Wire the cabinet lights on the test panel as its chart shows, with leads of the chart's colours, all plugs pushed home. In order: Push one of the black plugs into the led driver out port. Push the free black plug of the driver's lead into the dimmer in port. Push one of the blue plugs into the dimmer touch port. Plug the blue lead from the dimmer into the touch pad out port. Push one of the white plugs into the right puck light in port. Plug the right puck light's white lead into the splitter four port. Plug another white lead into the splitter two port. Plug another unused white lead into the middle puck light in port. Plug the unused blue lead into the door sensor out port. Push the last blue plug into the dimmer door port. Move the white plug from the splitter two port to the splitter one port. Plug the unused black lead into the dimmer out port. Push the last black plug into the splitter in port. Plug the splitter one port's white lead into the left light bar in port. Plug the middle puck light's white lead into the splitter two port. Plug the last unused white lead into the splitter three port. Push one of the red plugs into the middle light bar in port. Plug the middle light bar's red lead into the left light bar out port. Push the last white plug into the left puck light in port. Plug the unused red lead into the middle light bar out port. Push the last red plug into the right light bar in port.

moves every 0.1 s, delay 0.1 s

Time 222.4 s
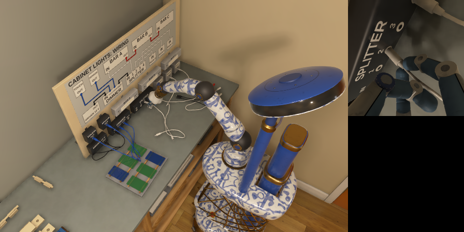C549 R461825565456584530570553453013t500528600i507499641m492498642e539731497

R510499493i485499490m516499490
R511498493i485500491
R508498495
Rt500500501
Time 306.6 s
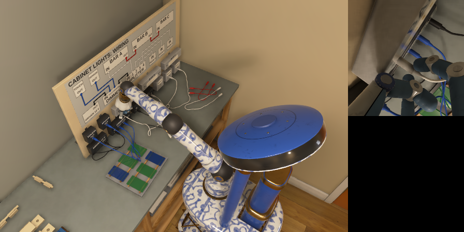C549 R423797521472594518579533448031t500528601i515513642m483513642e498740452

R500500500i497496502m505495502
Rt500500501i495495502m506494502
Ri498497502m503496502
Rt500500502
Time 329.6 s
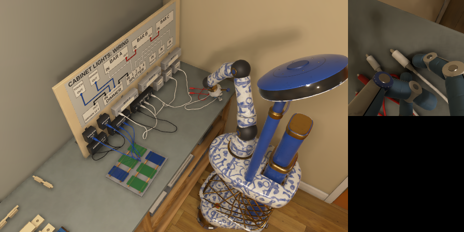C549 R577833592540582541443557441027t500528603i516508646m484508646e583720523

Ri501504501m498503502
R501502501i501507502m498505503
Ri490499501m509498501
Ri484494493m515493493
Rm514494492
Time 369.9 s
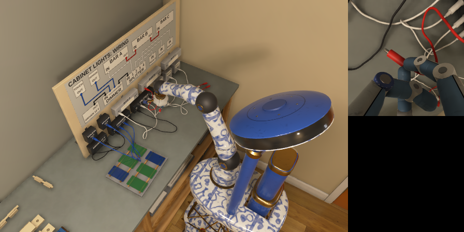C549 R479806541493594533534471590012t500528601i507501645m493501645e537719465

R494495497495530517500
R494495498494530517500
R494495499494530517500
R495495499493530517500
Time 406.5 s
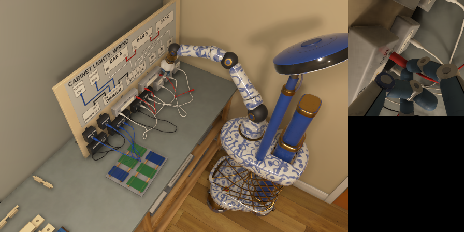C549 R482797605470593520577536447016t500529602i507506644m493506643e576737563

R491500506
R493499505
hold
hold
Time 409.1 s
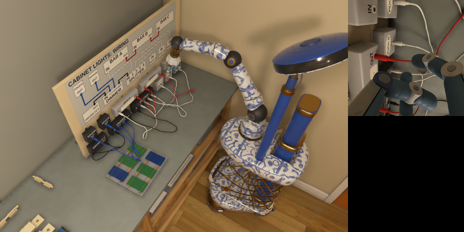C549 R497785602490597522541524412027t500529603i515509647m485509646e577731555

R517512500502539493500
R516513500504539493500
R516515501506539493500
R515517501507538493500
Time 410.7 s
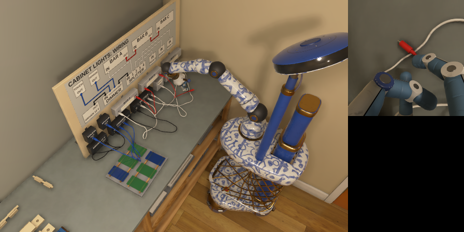C549 R522822603552582525426558465027t500529603i515509647m485508646e559746553

hold
hold
R507506503500498500500
R513512505500496500500
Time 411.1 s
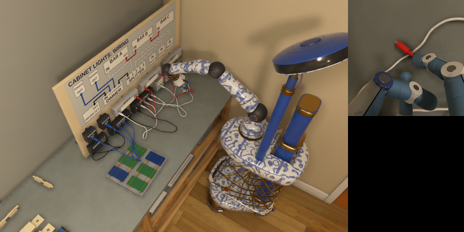C549 R522824603551582525426557464027t500529603i515509647m485508646e560746554

R513514505
R509513503
R506512503
R504511502
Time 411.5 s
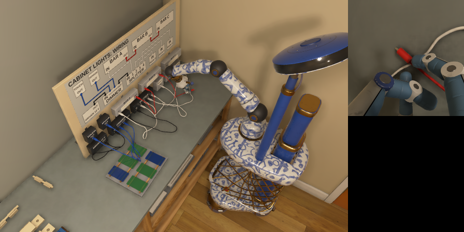C549 R527830605551582527428557462027t500529603i515509647m485508646e561745555

R502509501
R501507500
R500505500
hold
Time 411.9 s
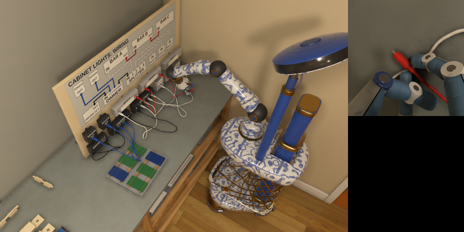C549 R528833605551582527427557462026t500529603i514507646m485508646e561745555

hold
Rm501502501
Ri490496499
Ri483493490m505499501
Ri483493490m517492490
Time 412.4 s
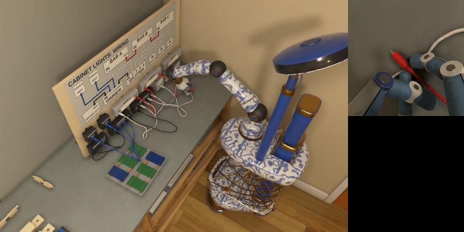C549 R528833605551582526427557462024t500529603i514505646m485507646e561746555

Ri486493490m517493490
Ri484494488m518494490
Ri483497488m515496492
hold
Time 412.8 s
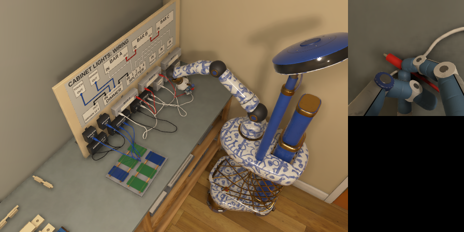C549 R528834606551582527427557462014t500529603i506498641m490502644e561746555

Ri483499489m515498493
hold
Rt500499498
hold
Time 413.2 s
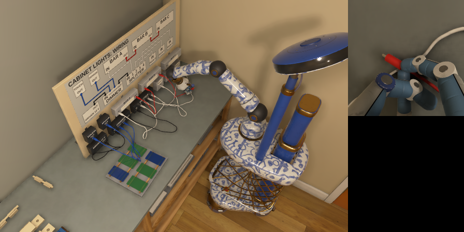C549 R528834606551582527427557462014t500529603i506498641m490502644e561746555

hold
hold
R500485500
R499470500500499500500
R497464501498496501500
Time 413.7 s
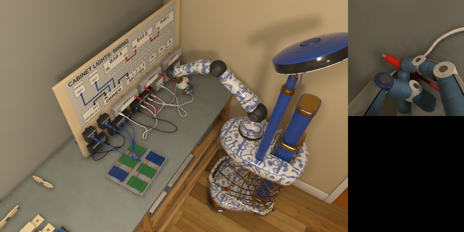C549 R528828606550582527428557462013t500528601i505498641m490502644e562743554

R496466502495492501500
R495470502492486502500
R495476502490480504500
R495480502489475505500
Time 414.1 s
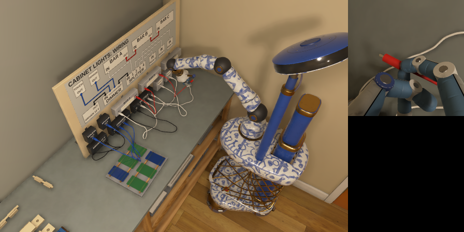C549 R525815606542587527435550442013t500528601i505498641m490502644e568737554

R496482503489472505500
R495484503490471505500
R495486503491471505500
R494488502493470506500
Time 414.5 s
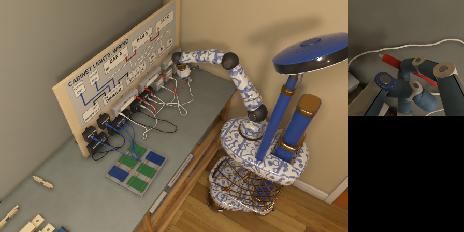C549 R523809608524593528463535414013t500528601i505498641m490502644e578730554

R494489502494469506500
R495489502496469506500
R494490503497469506500
R494491503499469505500
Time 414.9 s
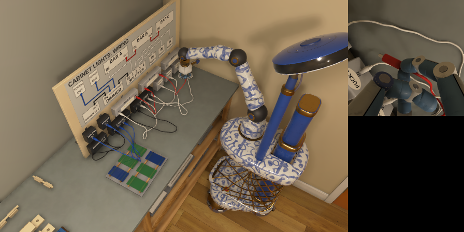C549 R519804609503596528503528404013t500528601i505498641m490502644e587724554

R493492503501469505500
R492492504502469506500
R492492504503469506500
R491493504505470506500
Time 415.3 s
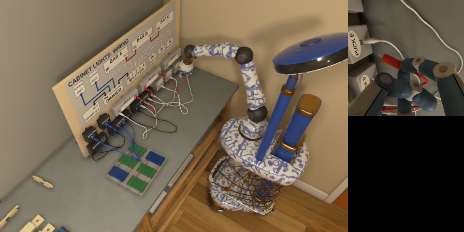C549 R516801610483595527543532415013t500528601i505498641m490502644e595721554

R489493505506470506500
R489494506507473506500
R487495507507476506500
R483496509506482504500e505508516
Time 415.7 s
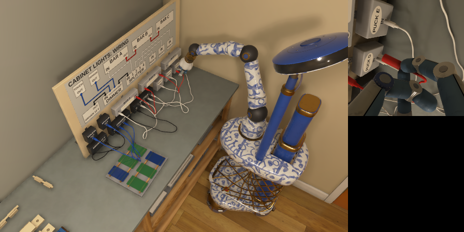C549 R510798612465590526569543442013t500528601i505498641m490502644e600721557

R479496512504488503500e498513521
R477499514502494502500e491517522
R478500514e487517518
R486501509e490511510
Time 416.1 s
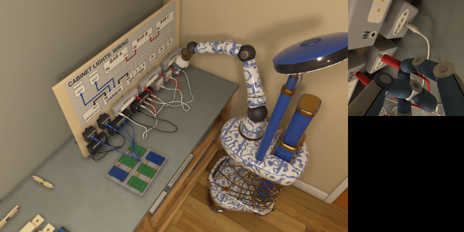C549 R501797618460588525574547452013t500528601i505498641m490502644e597728566

Re497503503
R500499500
hold
R500500500500501500500
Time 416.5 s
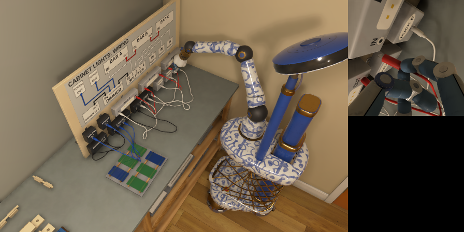C549 R500798619460588526574547452013t500528601i505498641m490502644e596729566

R500500501498505496500
R501500502496509493500
R500501503494511491500
R501501503494510491500
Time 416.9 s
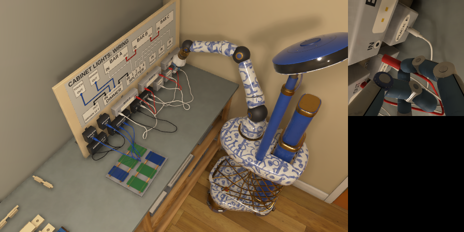C549 R500798620470592524571538441013t500528601i505498641m490502644e591731567

R500501502496507493500
hold
R500500500500501499500
R501499500
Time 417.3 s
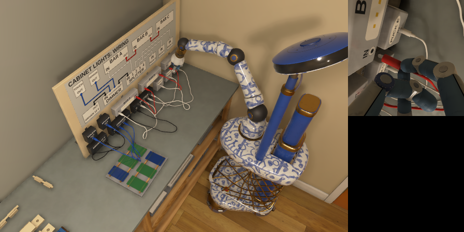C549 R500798620477595522570532436013t500528601i505498641m490502644e586734568

hold
hold
R498500501500500499500
R497500502499501498500
R496501503
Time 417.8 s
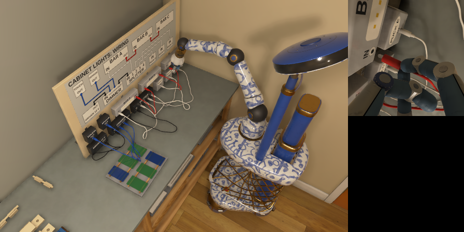C549 R500798620479595522570530435013t500528601i505498641m490502644e585735568

R496501502
R496500502
R496499503
R495500504
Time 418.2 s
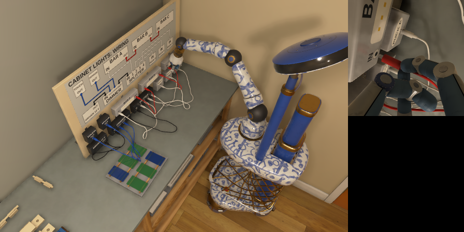C549 R498798622480595522569530435013t500528601i505498641m490502644e582738569

R494500504
hold
hold
hold
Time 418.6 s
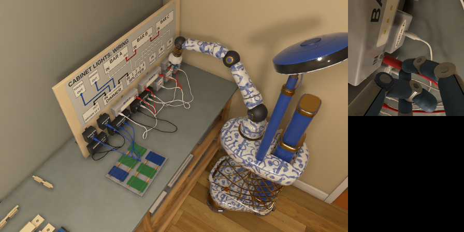C549 R497798622480595522570530435013t500528601i505500641m490504644e581739569

R496499502
R493499503
R491499504
R490499505
R490499506
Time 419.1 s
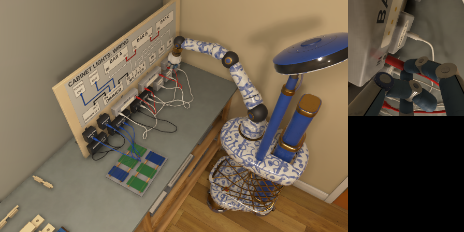C549 R495798623480596522570529434015t500528601i506504642m491508645e578742570

R490500507
Rt500500499
R495501503m513490492
R496500503i482489486
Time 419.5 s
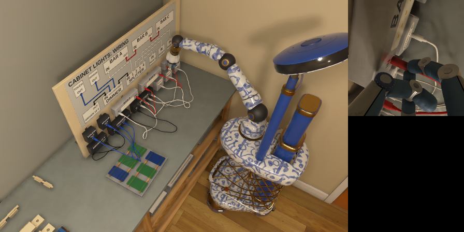C549 R493798624480596521570529435018t500528600i507507643m492511645e575744570

Rt500500501
Ri498499497m498501499
Rt500501502i508504499m492504499
Rm492504499
Ri509503499m491502499
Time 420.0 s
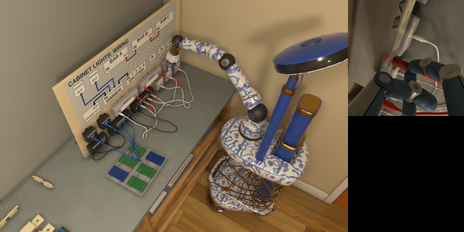C549 R492798625480595522570530435024t500528602i510509642m488514644e575745570

Rt500500499i509504499
Rt500499498i505501502m498498501
Ri501499503m501496502
Ri497497502m502495502
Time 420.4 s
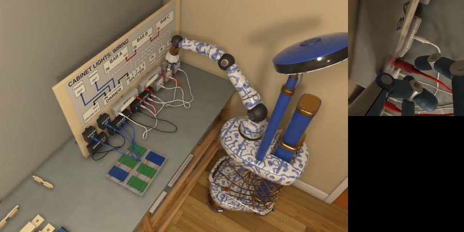C549 R492798625480595522569530435034t500528601i518512642m482515644e575745570

Ri497498503m502496502
Rt500500501i499499502
Rt500501502
Ri500499501
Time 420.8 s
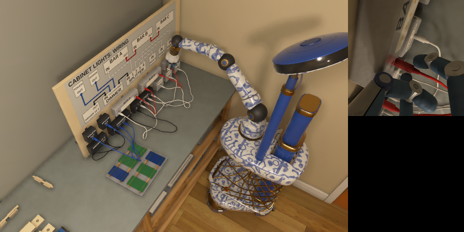C549 R492798625480595522569530435029t500528602i517510646m484510647e575745570

hold
R502498499t500500501
R510490493
R521480486499500500500
R532472478499500499500
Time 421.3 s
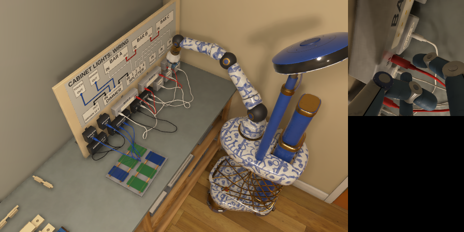C549 R496794622479595522569530435029t500528603i517509647m484510647e580739568

R538469473
R543468470498499498500
R543469471497499498500
R527481481
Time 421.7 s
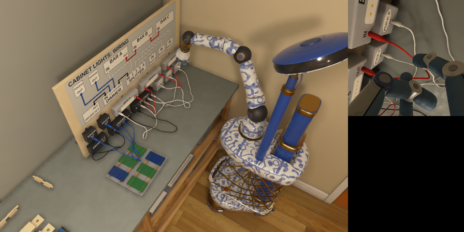C549 R513781611480596521570529435029t500528603i517509647m484510647e597723558

R510493492
hold
R500500501499500499500
hold
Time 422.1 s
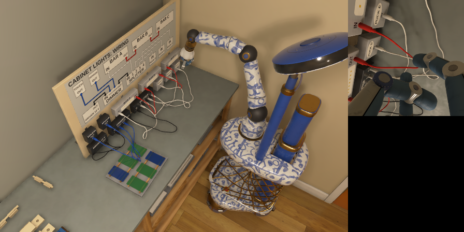C549 R516779609481596519570527434029t500528603i517509647m484510647e598721556

R500500500
R503498497t500488522i497499500m502498500
R519487487499500499500t500456541i502501500m498501500
R537476475499500498500t500447540i507504500m492504500
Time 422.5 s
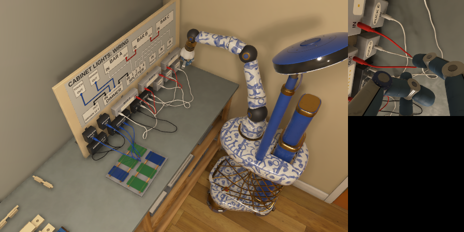C549 R519777607482597519571526434019t500516623i516509647m484509647e601719554

R545471469498500498500t500457523i513507500m487508500
R543473470497500498500t500469507i516509500m484509500
R536478476497500497500t500476502i517510500m484510500e519488464
R529483480t500477501i517510500m483510500e517493477
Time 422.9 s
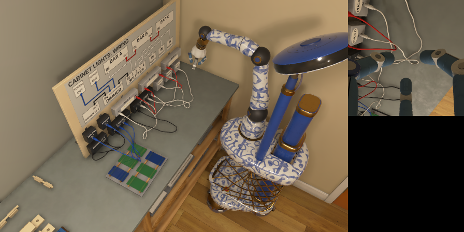C549 R536766594484597517571523434055t500466647i531518647m469518647e611711535

R517490489t500479500i517510500m483510500e512497490
Rt500481500i517510500m483510500
R500500499499500499500t500481499i517510499m483509499
Rt500482499i517510499m483509499
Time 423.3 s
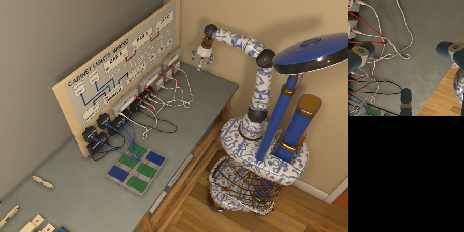C549 R540764591485598516571522433096t500443647i548528647m452528647e614710532

Rt500480499i516510499m484509499
Rt500483500i515509500m485509500
Rt500490500
R501499501t500496500
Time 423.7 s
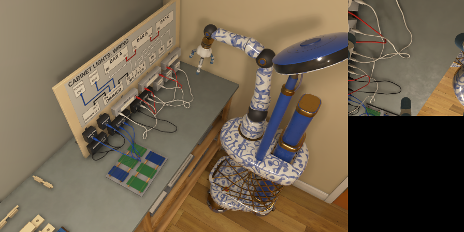C549 R540764591486598516571521433142t500419647i570541647m430540647e614710533

R501500501
hold
hold
hold
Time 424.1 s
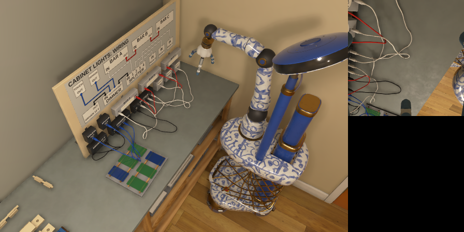C549 R540764591486598515571521433142t500418646i571541647m429541647e614710533

hold
hold
hold
hold
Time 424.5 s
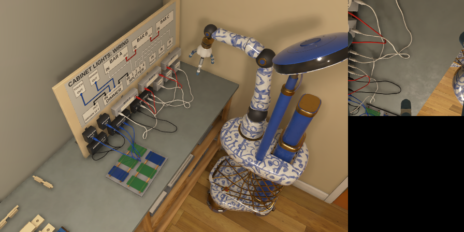C549 R540764591486598515571521433142t500418646i571541647m429541647e614710533

hold
hold
hold
hold
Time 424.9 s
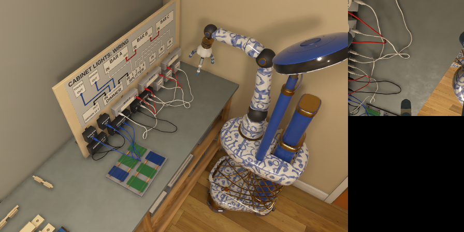C549 R540764591486598515571521433142t500418646i571541647m429541647e614710533

done
